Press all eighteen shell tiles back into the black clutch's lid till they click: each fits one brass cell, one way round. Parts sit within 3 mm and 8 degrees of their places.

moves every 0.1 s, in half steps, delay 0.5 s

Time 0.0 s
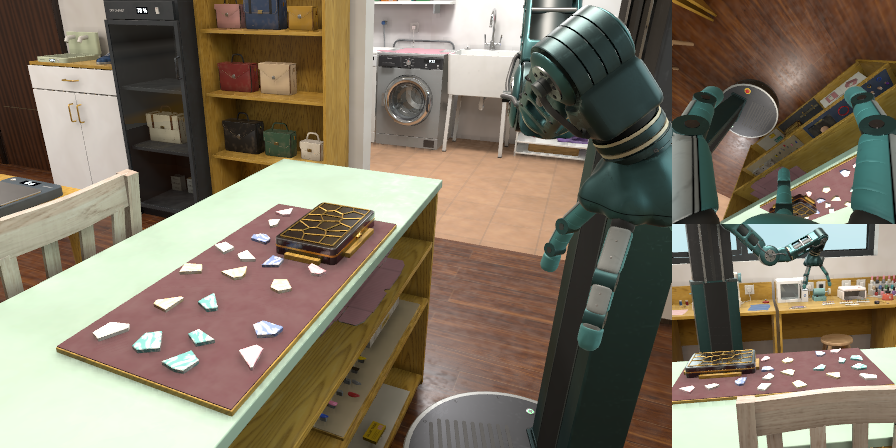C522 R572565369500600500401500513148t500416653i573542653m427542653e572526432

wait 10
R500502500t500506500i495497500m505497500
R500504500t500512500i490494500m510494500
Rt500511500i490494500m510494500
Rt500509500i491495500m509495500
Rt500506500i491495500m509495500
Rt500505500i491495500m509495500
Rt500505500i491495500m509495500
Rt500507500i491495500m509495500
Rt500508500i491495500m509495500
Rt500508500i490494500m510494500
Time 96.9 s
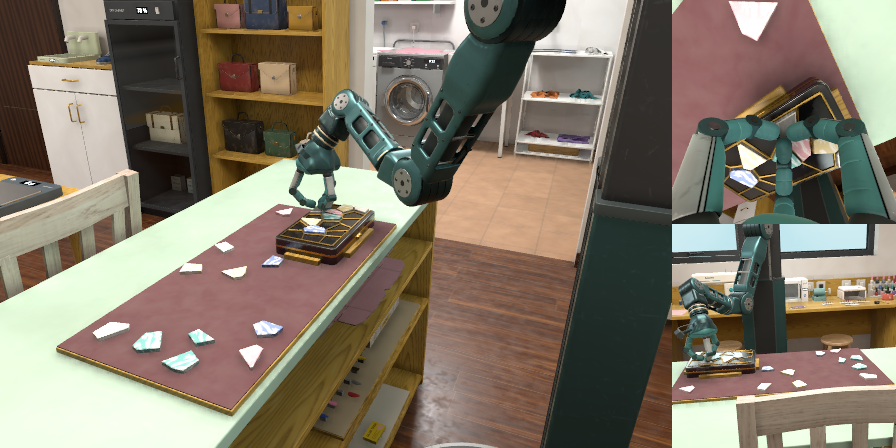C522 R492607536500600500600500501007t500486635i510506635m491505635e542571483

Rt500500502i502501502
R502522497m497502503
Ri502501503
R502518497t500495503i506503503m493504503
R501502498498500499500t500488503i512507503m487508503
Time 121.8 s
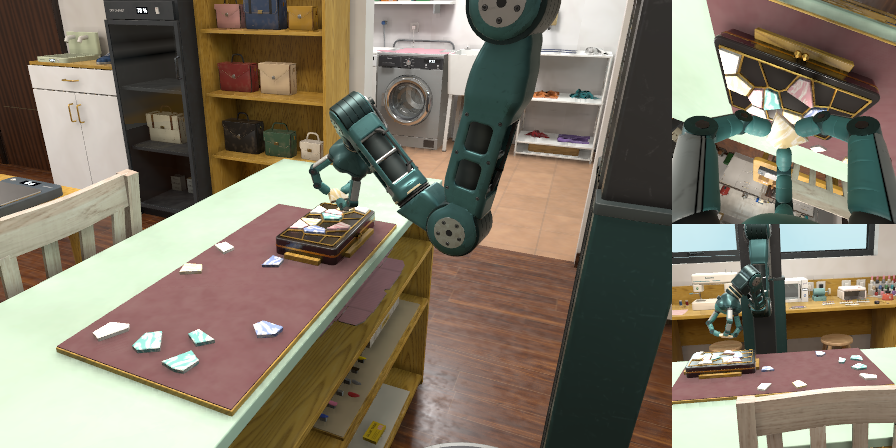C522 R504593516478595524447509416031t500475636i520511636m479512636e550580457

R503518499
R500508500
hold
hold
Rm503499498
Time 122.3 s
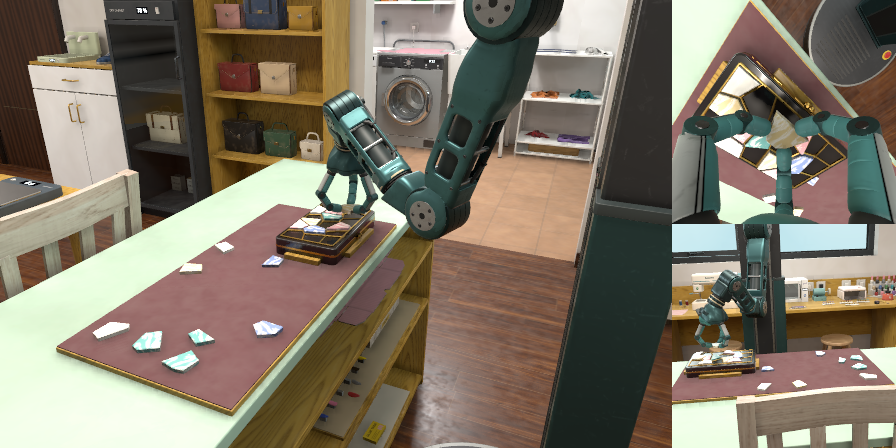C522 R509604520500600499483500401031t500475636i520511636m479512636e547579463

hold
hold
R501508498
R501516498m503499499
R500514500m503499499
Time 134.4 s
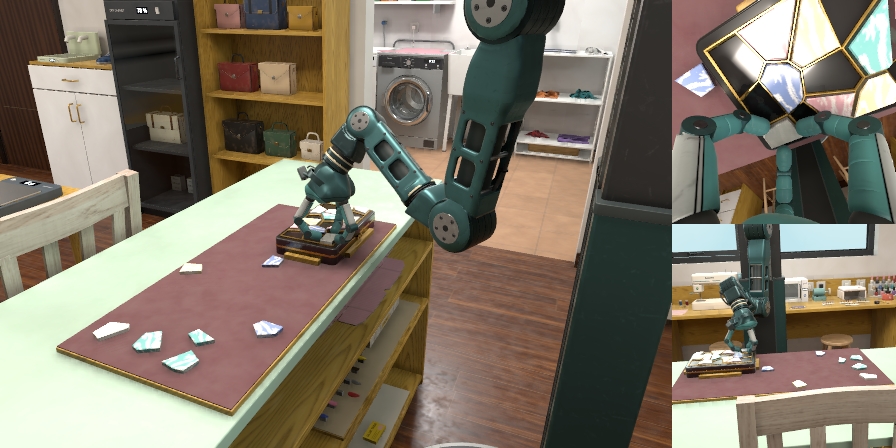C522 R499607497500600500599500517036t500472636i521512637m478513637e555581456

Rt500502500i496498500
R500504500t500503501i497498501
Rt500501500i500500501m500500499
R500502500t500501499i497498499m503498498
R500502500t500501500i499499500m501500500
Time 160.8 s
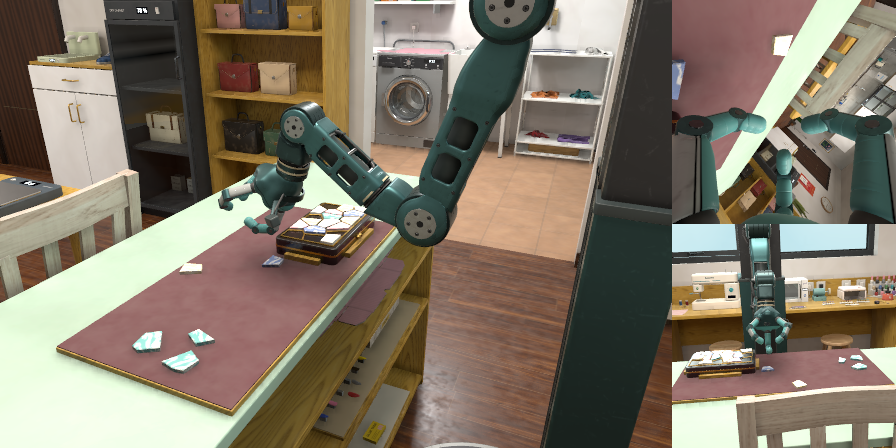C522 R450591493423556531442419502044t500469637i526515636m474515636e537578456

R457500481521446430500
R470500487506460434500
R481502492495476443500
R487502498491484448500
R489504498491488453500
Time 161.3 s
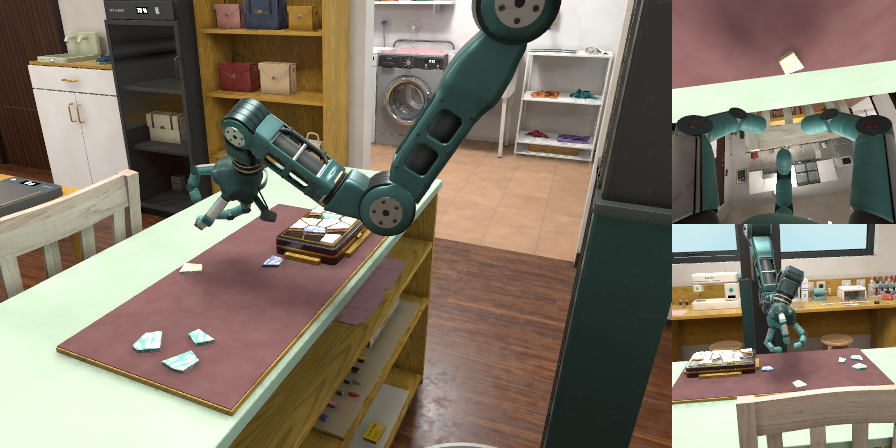C522 R435590485438577518436464432044t500469637i526515636m474515636e518569454

R491506499492490461500
R492508497494492469500
R497506498495494479500
hold
hold
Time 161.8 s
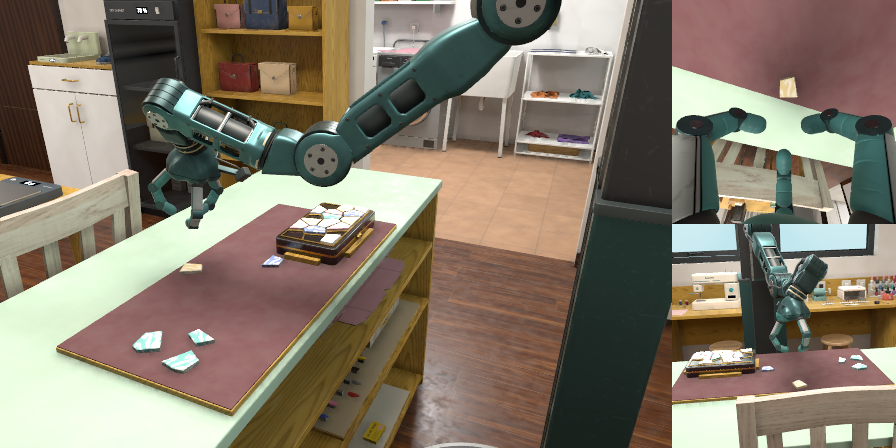C522 R430591483484599504444495417044t500469637i526515636m474515636e494546457

hold
R500506500
R500520500e500516500
R500534500e500530500
R500548500e497536501
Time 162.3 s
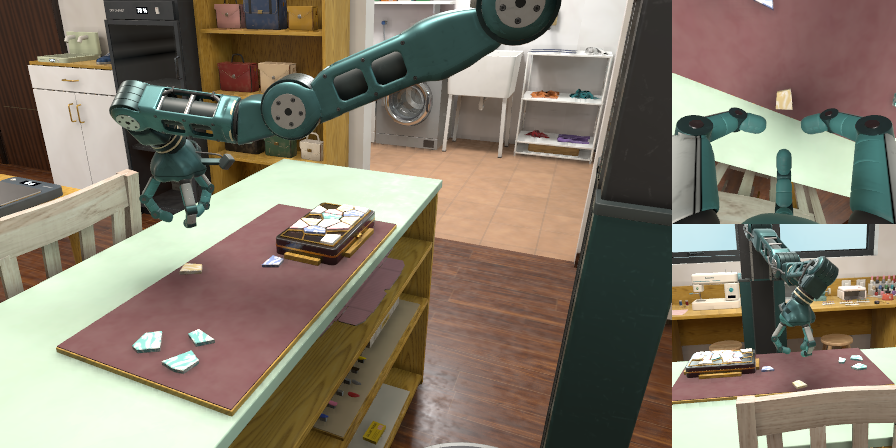C522 R430593482500600500448500415044t500469637i526515636m474515636e486533458

R500546500e497536501
R500538500e500536500
R500532500e500534500
R500530500e500534500
R500530500e500534500
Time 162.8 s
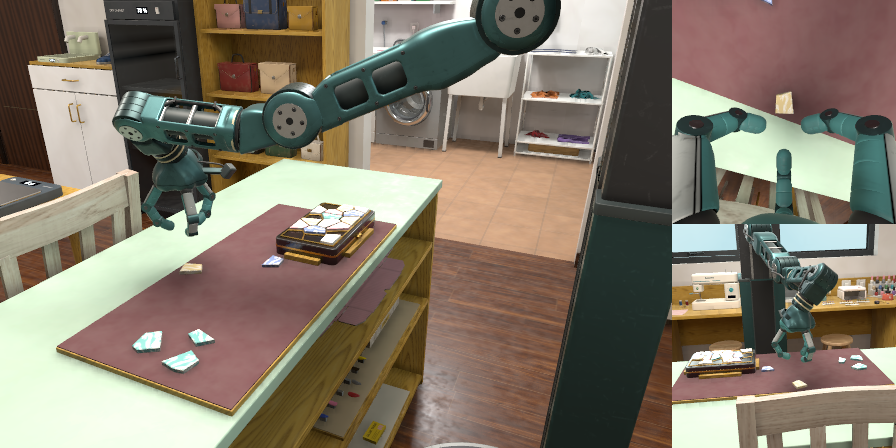C522 R430600482500600500448500415044t500469637i526515636m474515636e486539458

R500528500e500534500
R500518500e500532500
Re498518499
hold
hold
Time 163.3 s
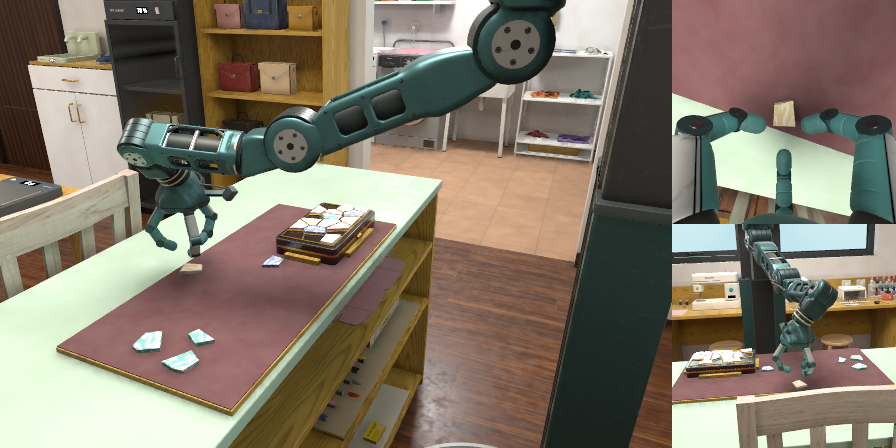C522 R430609482500600500448500415044t500469637i526515636m474515636e486548458

hold
R500508500
R500512500
R500508500
hold
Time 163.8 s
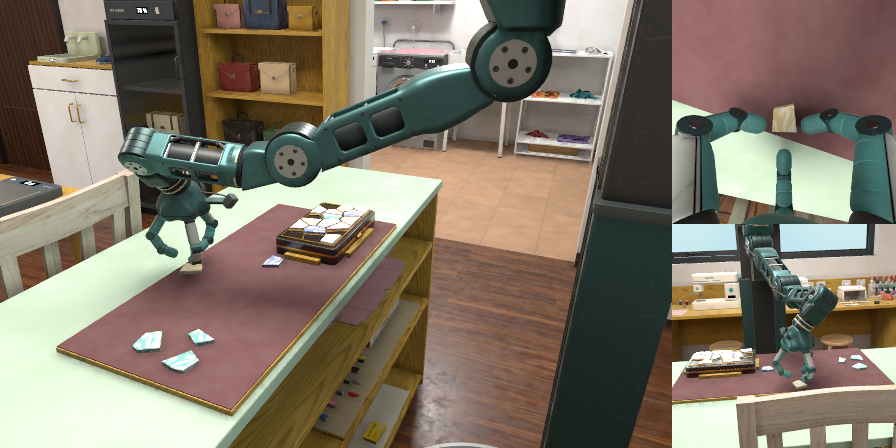C522 R430612482500600500448500415044t500469637i526515636m474515636e486552458

hold
hold
hold
R500518500498500499500
R500534500i498499500m502499500
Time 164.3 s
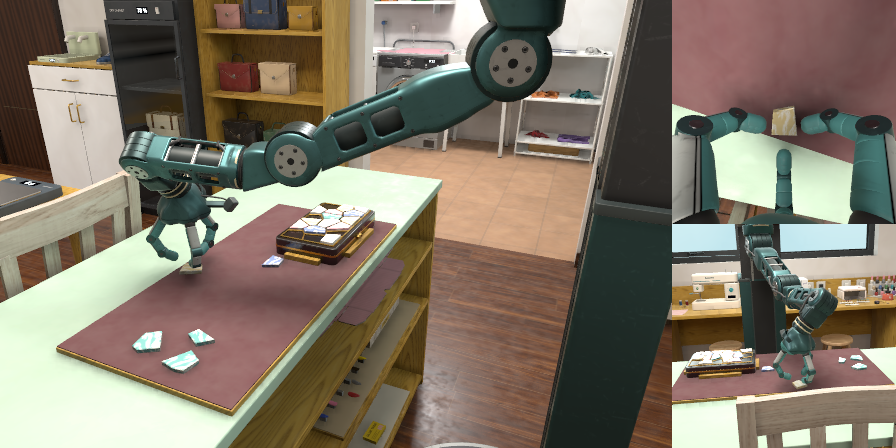C522 R430613482500600500448500415044t500469637i526515636m474515636e486552458

R500530500t500503500i496498500m504498500
R500518500i496498500
R500508500t500506500i496498500m504498500
Ri496498500m504498500
Rt500504500i496498500m504498500
Rt500499500i498499500m500500501
Rt500500498i498499498m502499498
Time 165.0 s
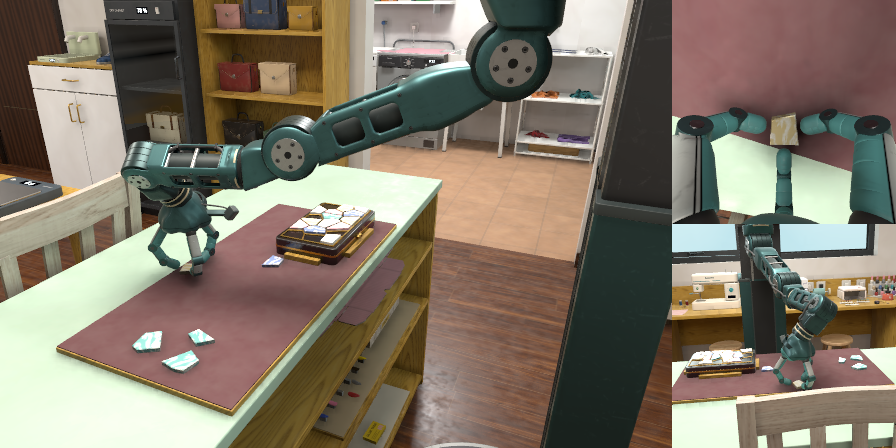C522 R430619482501600499448500415039t500471637i524514636m476514636e485549458

Rt500501498i497498497m503498497
Rt500503499i496498498m504497498
R500494500e503500499
R500480500m503498499e503486499
R500466500e503472499
R500454500e503470499
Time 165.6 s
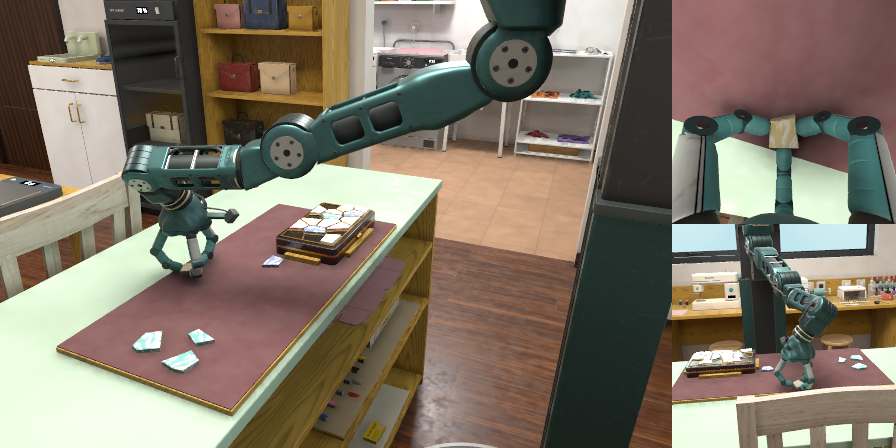C522 R430619482500600499448500415032t500474636i520512636m480512636e485549458

R503454499e506472499
R502460501e503464499
R500464500e500460500
R500462500e500464500
R500464500e501464498
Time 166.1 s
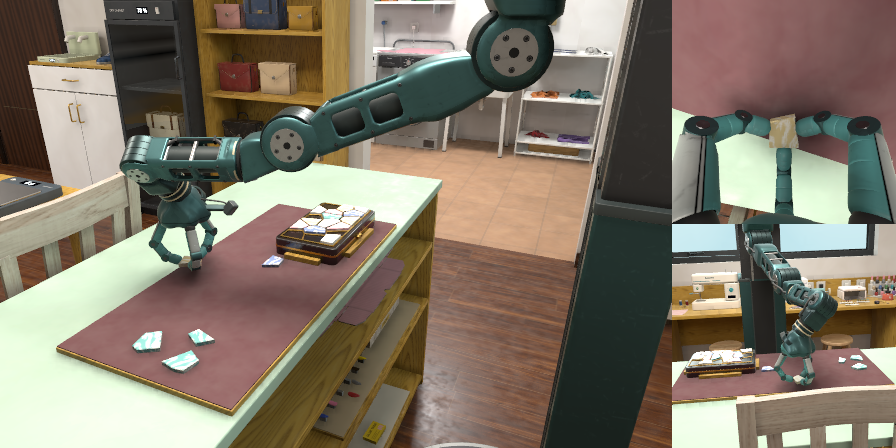C522 R430612482500600499448500415031t500475637i520512637m480512636e485545458

R500466500e500462500
R500464500e500464500
R500464500e501466498
R500466500e501466498
R500468500e501466498
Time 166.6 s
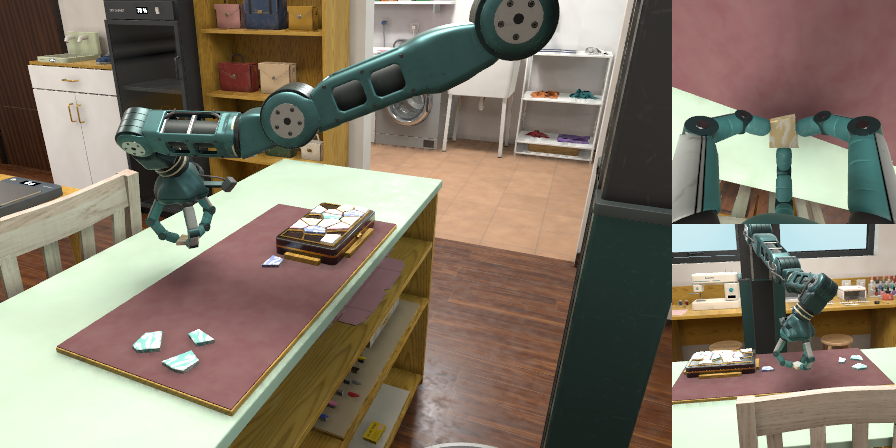C522 R430602482500600500448500415031t500475637i520512637m480512636e485535458

R500468500e500466500
R500468500i496497498m502498499e501466498
R500472500e500464500
R500484500e498464499
Ri497497498m502498499e500478500
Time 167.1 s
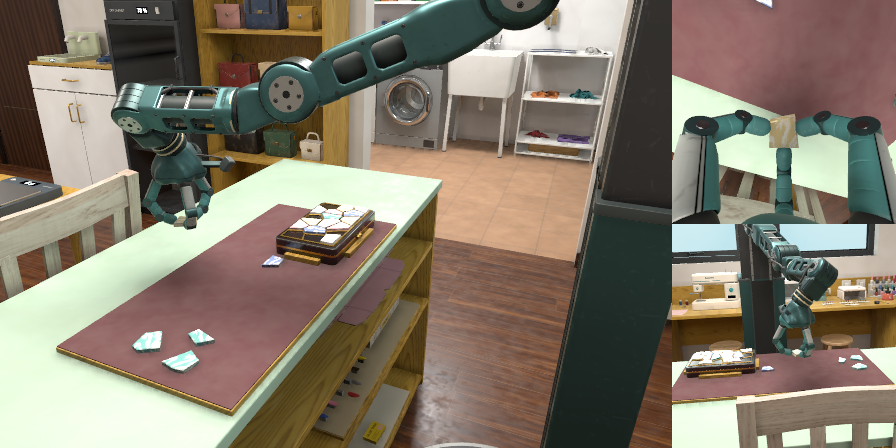C522 R430592482500600500448500415031t500475637i520512637m480512636e485525458

Ri497497498m502498499
R500498500i497497498m502498499
R500498500i497497498m502498499
Ri497496498m502497499
R502496501501504506500i497496498m502497499
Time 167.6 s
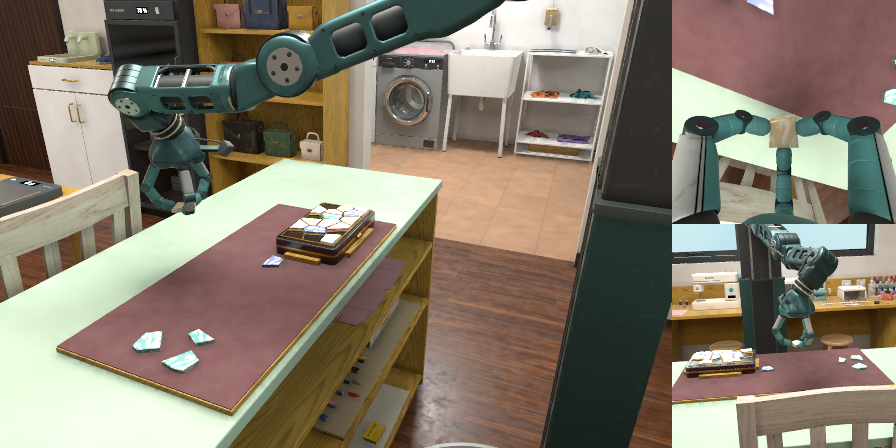C522 R430587482500600499448500415031t500475637i520512637m480512636e485517458

R506494502503510514500i497496498m502497499
R513494502504514519500i497496497m502497498
R513492502505514521500i497496497m502497498
R513496502505516528500i497496497m502497498
R515498503505518539500i497496498m502498499
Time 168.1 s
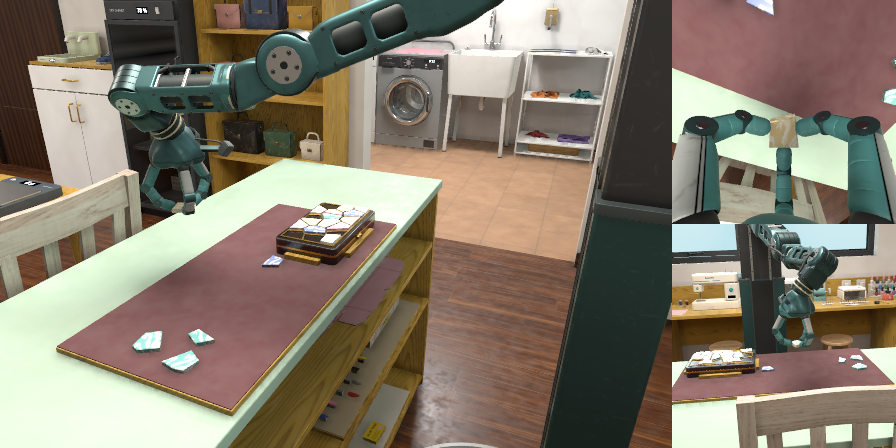C522 R430586482499600500447499415031t500475637i520512637m480512636e486519458

R518500502506520548500i497496498m502498499
R519500503505522549500i497496498m502498499
R530500506497536558500i497496498m502498499
R542502509484552566500i497496498m502498499
R553506514469564561500i497496498m502497499
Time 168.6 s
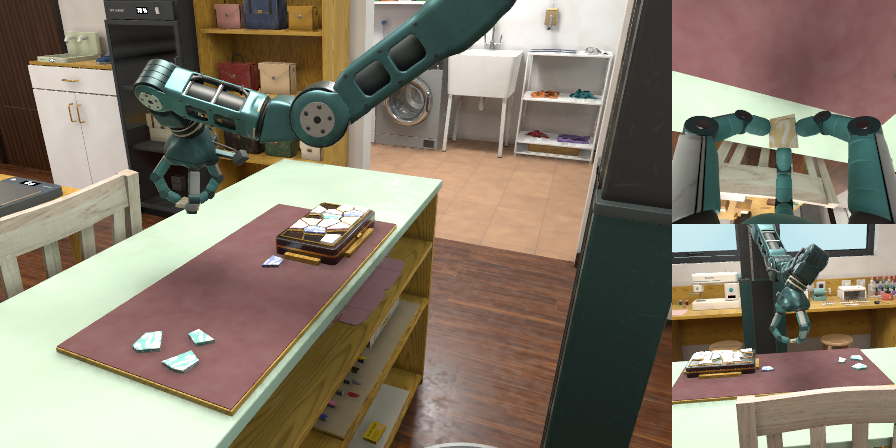C522 R433585483473596507437488424031t500475637i520512636m480512636e501541456

R556506516454568551500i497496498m502497499
R558508518445568542500i497496498m502497499
R558512518440566535500i497496498m502497499
R558512518436566527500i497496498m502497499
R558512518434564523500i497496498m502497499
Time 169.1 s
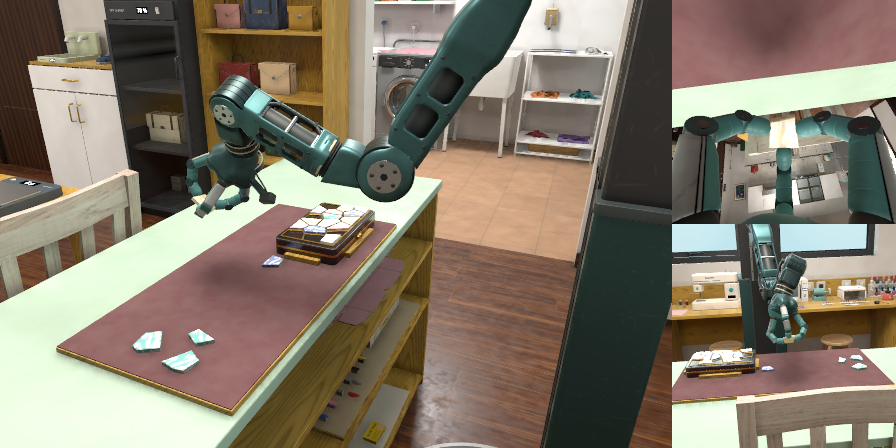C522 R442585485432571521429445457031t500475637i520512636m480512636e528560454

R559514516433566520500t500503498i497496498m502497498
R559516516434568516500i497496498m502497498
R558516518433568510500i497496498m502497498
R555516518433570506500t500502499i497496498m502497499
R552518516436572498500i497496498m502497499
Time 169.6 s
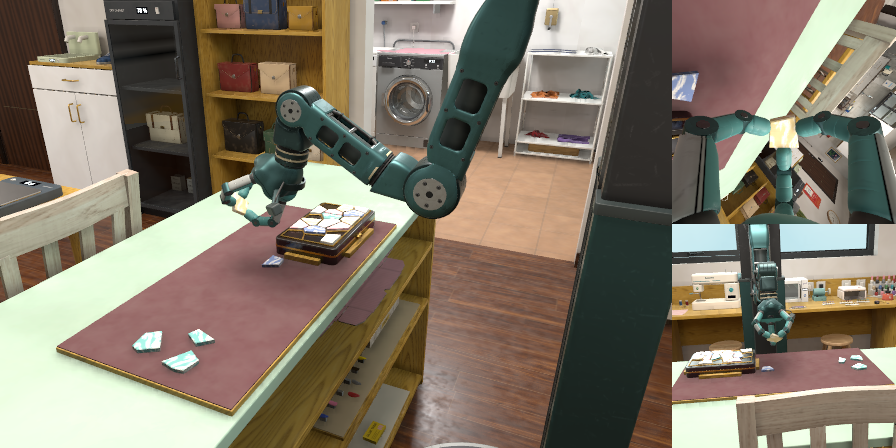C522 R458588490428562530450423539031t500475637i520512636m480512637e545566455

R549518516437572489500i497496498m502497499
R546520517440572479500t500503499i497496498m502497499
R544522517444574469500i497496498m502497499
R542524516448572460500i497496498m502497499
R538526516452566453500i497496498m502497498
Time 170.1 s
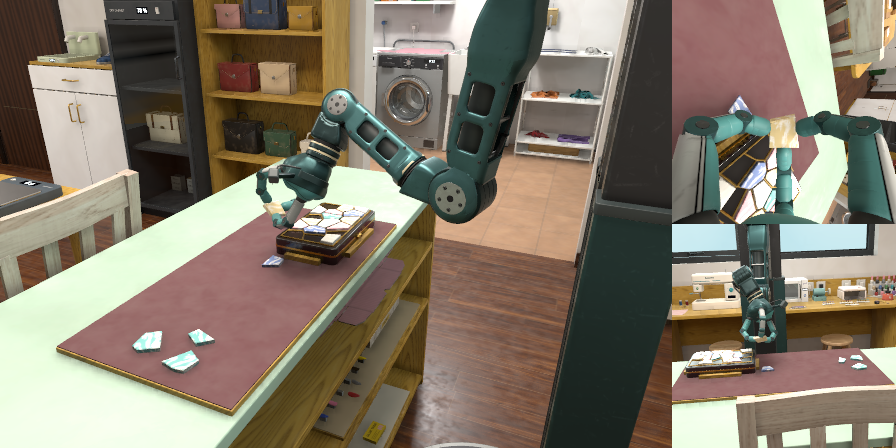C522 R474592495443576531504465594031t500475636i520512636m480512636e554567454

R528526512465552462500i497496498m502497498
R519526508479536474500t500502499i497496498m502497498
R511522502490520486500i497496498m501497499
R504514501i497496498m501497499
R501508498i497496498m501497499
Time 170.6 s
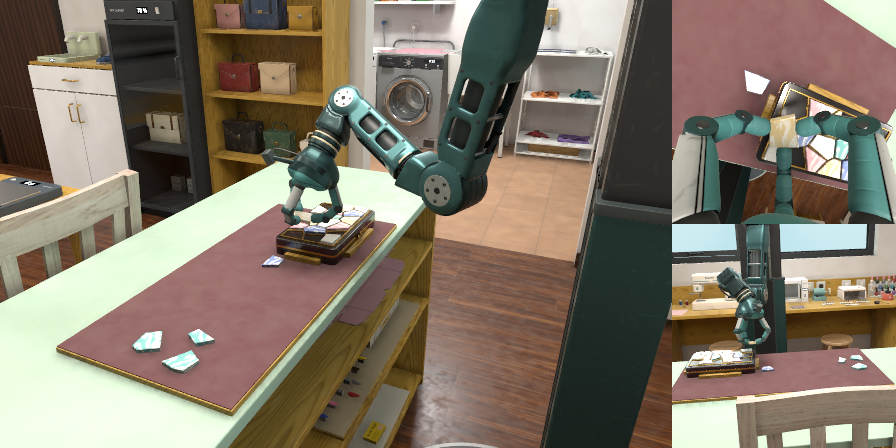C522 R487599498487599509562501578031t500475637i520512636m480512637e548565462

R500504500i497496498m502497499
Ri497496498m502497499
Ri497496498m502497499
Ri497496498m502497498
Ri497496498m502497498
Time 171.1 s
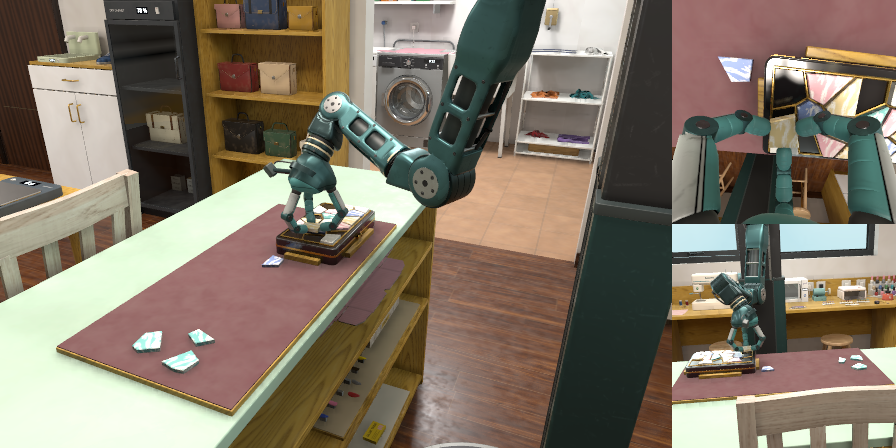C522 R490604499500600500575500566031t500475637i520512636m480512636e547565464

Ri497496498m502497498
Ri497496498m501497499
Ri497496498m501497499
R501506498500502500500i497496498m501497499
R503512499500504500500i497496498m501497499
R503512499500504500500i497496498m501497499
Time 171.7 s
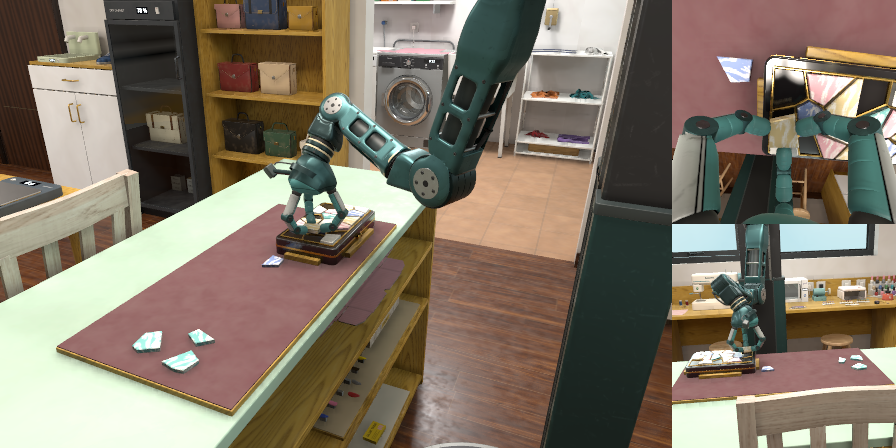C522 R490605499500600500575500566031t500475637i520512636m480511636e547565464

R500508500i498497498m501498499
R500506500t500501500i499499500m500499500
R500504500t500499500i501500500
Ri501501500m499501500
Rt500498500i502501500m498501500
R500494500t500497500i504502500m496502500
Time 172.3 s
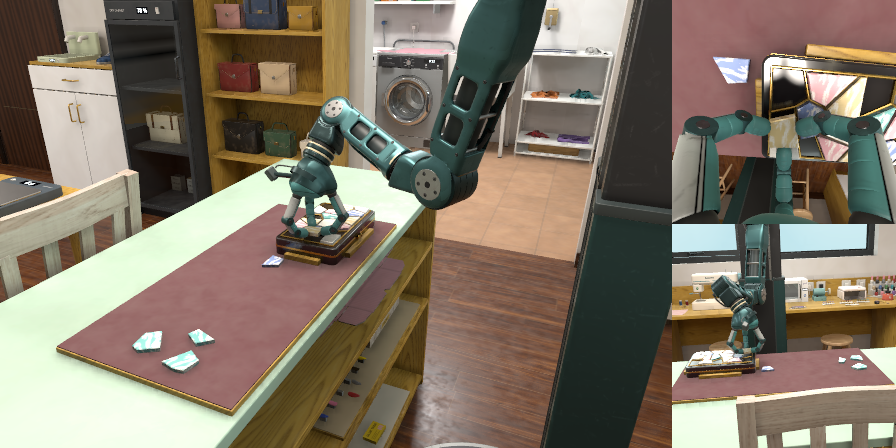C522 R491607499500600500576500565031t500475637i520512636m480512636e548565463

R500490500t500504500i498499500m502499500
R498490499t500509500i495497500m505497500
R498494499t500512500i491495500m509495500
R497498501t500502498i497498498m503499498
Rt500499500i499499500m501499500
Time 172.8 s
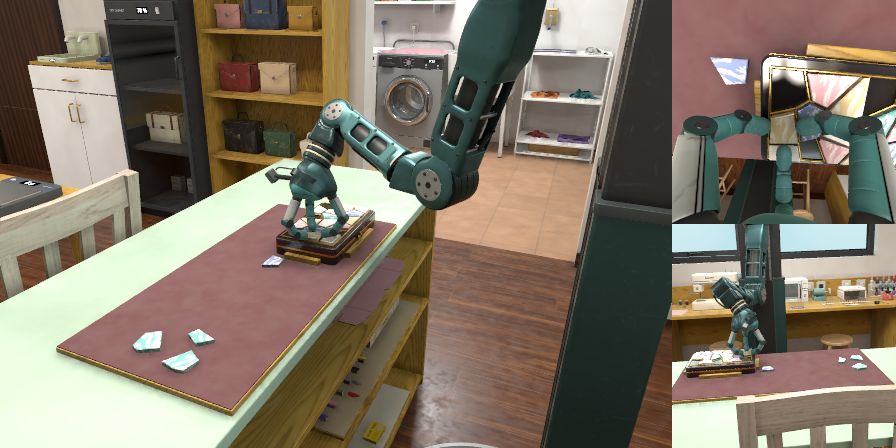C522 R491607499500600500576500565034t500473637i521512637m479512636e548565463

R500502500t500502500i497498500m503498500
R500504500t500503501m503498501
R500504500t500501500i499500500m501500500
Rt500502499i497498498m503498498
R500502500t500501500i499500500m501500500
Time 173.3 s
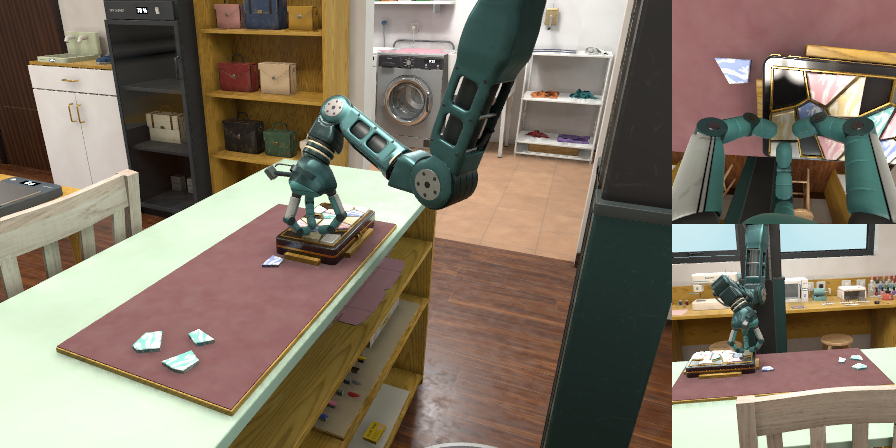C522 R490606499500600500576500565021t500481636i516509636m484509636e547565464

R500504500t500501499i498499499m502499499
R501510498t500502499i497498499m503498499
R504516498t500501501i500500501m500500501
R505518496t500500501
R505522496i502501502m498501502
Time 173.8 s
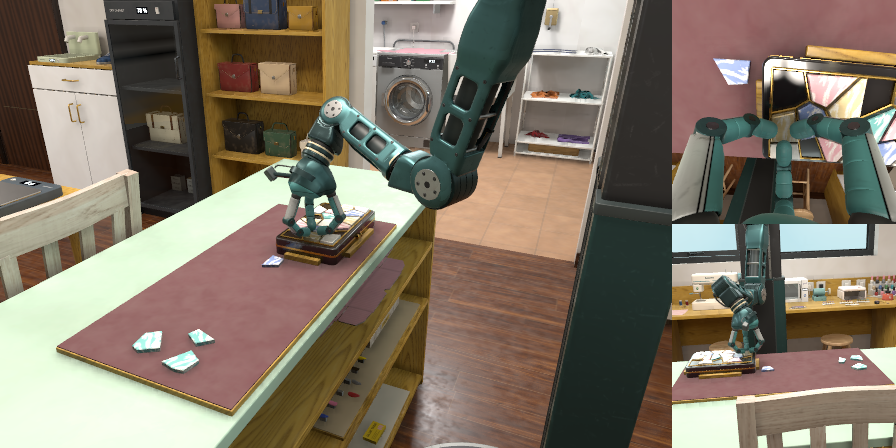C522 R490606499500600500576500565015t500483636i513508636m487508636e547565464

R505524496i502501502
Rt500499502i503502502m497502502
Rt500499503i503502503m497502503
Rm496502504
R505518496t500498503
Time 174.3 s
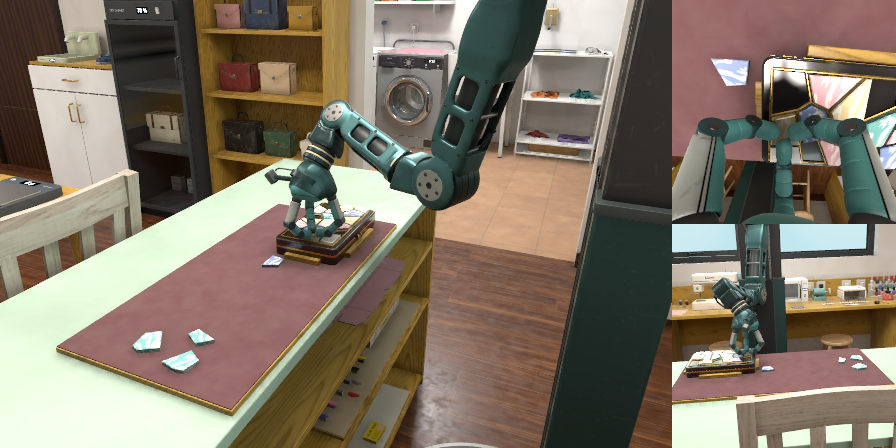C522 R490608499499600501576501565011t500485635i511507635m489507635e548565463

R504502498499500497500t500495503i505503503m494503503
R501484498502498501500t500489503i511506503m489506503
R492472487506482506500t500485501i514508501m486508501
R486468474511464512500t500488500m489506500
R483476457525444527500
R479484442536428539500t500497500i503502500
